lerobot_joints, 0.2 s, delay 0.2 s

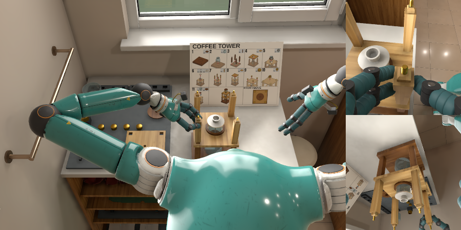R joints 61 86 -22 131 -61 76 79, 328 -171 1134, 14 53 -84, -97 24 0, 126, tips 0 -75 146, 12 74 147, -12 74 147. L joints 87 100 -77 139 -48 35 -133, 318 133 1076, 12 -75 -65, -99 -15 -1, 15, tips 0 17 144, 12 -16 146, -12 -16 146. Torso joints 485. Base. Camera -471 95 1971, 67 10 -74, 11 -99 -4
{"right_j1.pos": 61.1, "right_j2.pos": 86.3, "right_j3.pos": -21.5, "right_j4.pos": 130.7, "right_j5.pos": -61.0, "right_j6.pos": 76.0, "right_j7.pos": 78.6, "right_grip.pos": 100, "right_thumb_x.pos": 0.0, "right_thumb_y.pos": -74.9, "right_thumb_z.pos": 145.6, "right_index_x.pos": 11.5, "right_index_y.pos": 73.7, "right_index_z.pos": 146.7, "right_middle_x.pos": -11.5, "right_middle_y.pos": 73.7, "right_middle_z.pos": 146.7, "left_j1.pos": 87.2, "left_j2.pos": 100.2, "left_j3.pos": -77.4, "left_j4.pos": 138.9, "left_j5.pos": -47.9, "left_j6.pos": 35.3, "left_j7.pos": -133.2, "left_grip.pos": 12, "left_thumb_x.pos": 0.0, "left_thumb_y.pos": 16.7, "left_thumb_z.pos": 144.1, "left_index_x.pos": 11.5, "left_index_y.pos": -15.6, "left_index_z.pos": 145.8, "left_middle_x.pos": -11.5, "left_middle_y.pos": -15.9, "left_middle_z.pos": 146.1, "t1.pos": 484.9, "forward.pos": 0.0, "left.pos": 0.0, "turn_left.pos": 0.0}

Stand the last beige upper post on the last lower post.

{"right_j1.pos": 61.2, "right_j2.pos": 86.2, "right_j3.pos": -21.6, "right_j4.pos": 130.6, "right_j5.pos": -61.1, "right_j6.pos": 76.0, "right_j7.pos": 78.6, "right_grip.pos": 100, "right_thumb_x.pos": 0.0, "right_thumb_y.pos": -74.9, "right_thumb_z.pos": 145.6, "right_index_x.pos": 11.5, "right_index_y.pos": 73.6, "right_index_z.pos": 146.8, "right_middle_x.pos": -11.5, "right_middle_y.pos": 73.6, "right_middle_z.pos": 146.8, "left_j1.pos": 85.6, "left_j2.pos": 99.9, "left_j3.pos": -78.6, "left_j4.pos": 139.6, "left_j5.pos": -50.7, "left_j6.pos": 32.9, "left_j7.pos": -132.2, "left_grip.pos": 0, "left_thumb_x.pos": 0.0, "left_thumb_y.pos": -12.3, "left_thumb_z.pos": 129.1, "left_index_x.pos": 11.5, "left_index_y.pos": 8.4, "left_index_z.pos": 133.9, "left_middle_x.pos": -11.5, "left_middle_y.pos": 9.1, "left_middle_z.pos": 134.1, "t1.pos": 484.9, "forward.pos": 0.0, "left.pos": 0.1, "turn_left.pos": 0.0}
